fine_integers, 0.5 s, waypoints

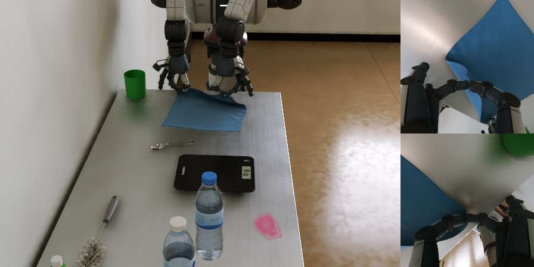R 390 -161 913, 0 0 -100, -73 -68 0, 0, tips 0 -11 129, 23 79 145, 0 5 131, -23 78 145. L 493 25 954, 0 0 -100, 56 -83 0, 0, tips 0 11 128, 23 -78 145, 0 -4 130, -23 -77 145. Camera 2088 52 1748, -86 -7 -51, -7 100 -1
38974,-16113,91328,28783,-12528,26,0,0,-1134,12911,2303,7872,14464,0,464,13146,-2303,7824,14463,49330,2520,95401,29993,9186,23,0,0,1118,12821,2303,-7802,14514,0,-393,13042,-2303,-7724,14541

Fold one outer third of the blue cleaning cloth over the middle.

39362,-16093,92936,28703,-12686,-82,0,0,-783,12706,2303,8221,14320,0,-135,12744,-2303,8173,14338,52325,1456,92357,29977,9179,79,0,0,540,12526,2303,-7820,14505,0,582,12444,-2303,-7715,14548
